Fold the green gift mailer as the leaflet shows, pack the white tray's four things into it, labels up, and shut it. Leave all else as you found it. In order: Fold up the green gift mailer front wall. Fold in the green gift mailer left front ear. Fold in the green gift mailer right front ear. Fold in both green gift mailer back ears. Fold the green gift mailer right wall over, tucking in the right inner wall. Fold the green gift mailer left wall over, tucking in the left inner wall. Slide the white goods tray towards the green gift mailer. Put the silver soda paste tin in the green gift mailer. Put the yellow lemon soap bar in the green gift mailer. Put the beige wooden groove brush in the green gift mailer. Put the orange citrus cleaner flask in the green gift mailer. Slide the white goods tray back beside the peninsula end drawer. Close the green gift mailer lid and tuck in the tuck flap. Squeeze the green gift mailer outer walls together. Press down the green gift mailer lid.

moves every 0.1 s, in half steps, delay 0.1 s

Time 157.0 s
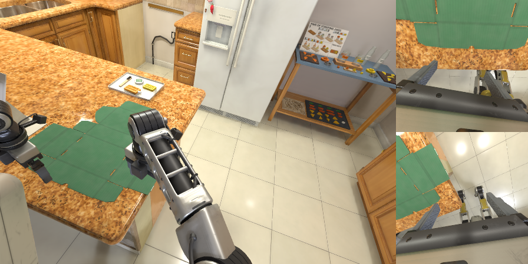C544 R482625321500600500586500449110e518583260 L393641334500600500586500449110e339598288

hold
R500496500 L500496500
R500482500e500482500 L500482500e500482500
R500466500e500464500 L500466500e500464500
R500454500e500456500 L500454500e500454500
R500446500e497456501 L500446500e503454499
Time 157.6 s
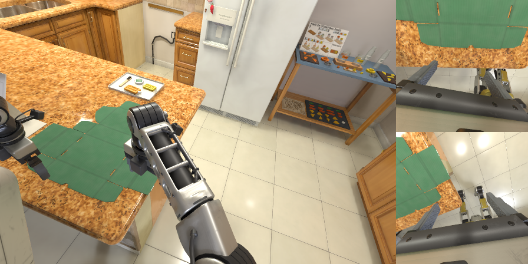C544 R482620321500600500586500449110e518579260 L393636334500600500586500449110e339595288

R500450500e497458501 L500450500e503456499
R500458500e498458499 L500458500e500458500
R500462500e500458500 L500462500e500460500
R500460500e500458500 L500460500e500460500
R500460500e502460501 L500460500e500460500
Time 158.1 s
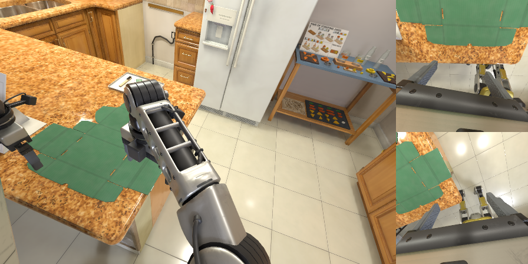C544 R482607321500600500586500449110e518568260 L393623334500600500586500449110e339583288

R500468500e504460500 L500468500e497462501
R500482500e504472500 L500484500e497474501
L500496500e497492501
hold
hold
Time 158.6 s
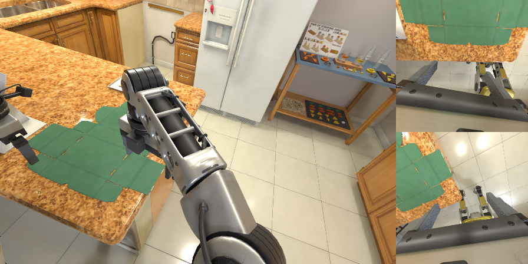C544 R482602321500600500586500449110e518560260 L393618334500600500586500449110e339575288

hold
hold
R500500500 B500500498
B499500492
B499500484
B498500476
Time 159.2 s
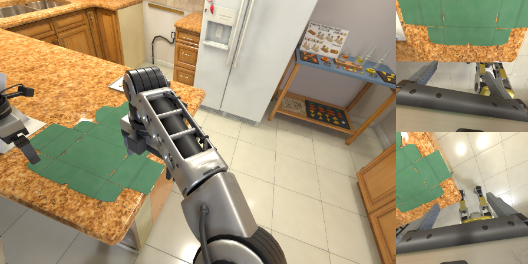C544 R484602320500600500585500448110e519560259 L394618335500600500585500448110e339575289

B498500468
L502500501 B497500461
B497500455
R503500499 B496500448
B496500442
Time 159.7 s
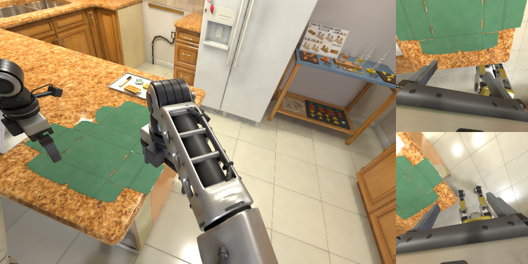C544 R495602312500600500577500437110e521560248 L409618339500600500577500437110e347575300

B495501437
B495501432
L500500500 B495500428
B494500424
R501500498 B494500421
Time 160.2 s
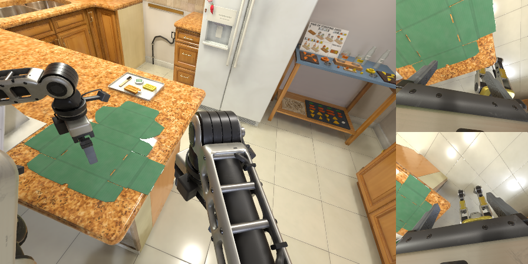C544 R513602294500600500559500419110e522560227 L436618342500600500559500419110e366575319

B494501418
L500500500 B494501417
B494500416
B494500415
L501498498 B494500416
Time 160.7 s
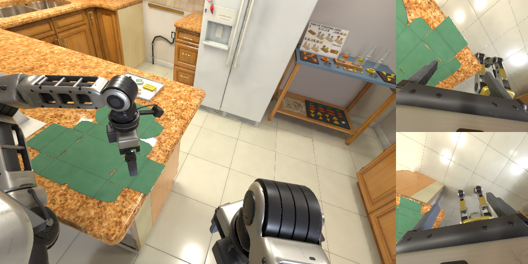C544 R528602267500600500532500405110e516560200 L469618336500600500532500405110e395575336

B494501417
B494501419
B494501422
B494500425
B495500429
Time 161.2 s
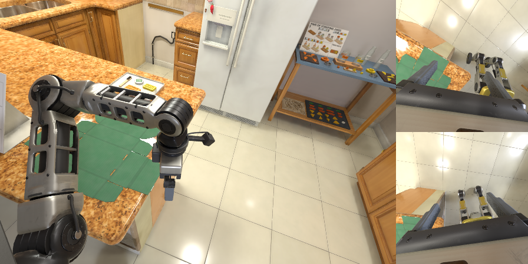C544 R533602237500600500502500400110e502560176 L498618320500600500502500400110e428575342

B495500434
B496500439
L499500502 B496500444
B496500450
B497500457
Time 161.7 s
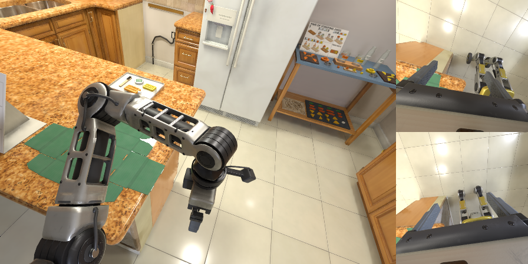C544 R531602213500600500478500402110e486560161 L516618303500600500478500402110e454575340

B497500465
R501500503 L499502502 B498500472
B498500479
B499500486
hold
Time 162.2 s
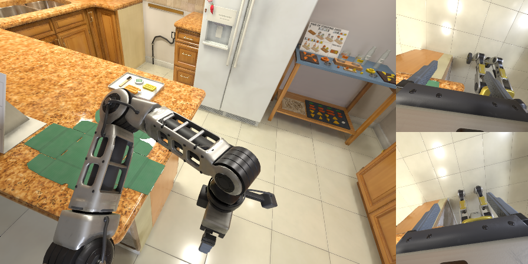C544 R528602203500600500468500405110e476560155 L523618293500600500468500405110e467575337

B503500502
B507501509
B513501515
L502500501 B519500522
R502500501 B524500529
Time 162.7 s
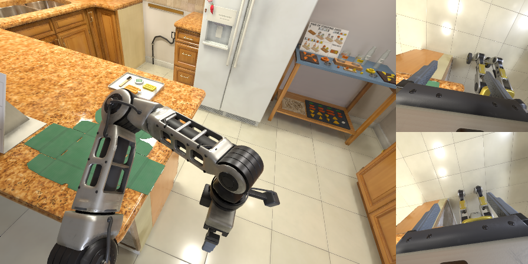C544 R532602205500600500470500405110e480560155 L525618295500600500470500405110e468575337

L500500500 B529501535
B534501541
B539502547
B544502552
R502502501 B548503557
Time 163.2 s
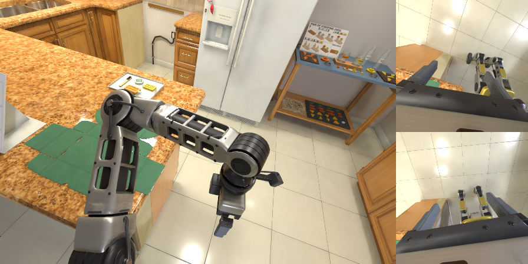C544 R551601216500600500485500401110e505560159 L530618303500600500485500401110e467575337

L501500503 B552503562
L499500502 B556503567
R501500503 B559504571
B562504575
B565505578
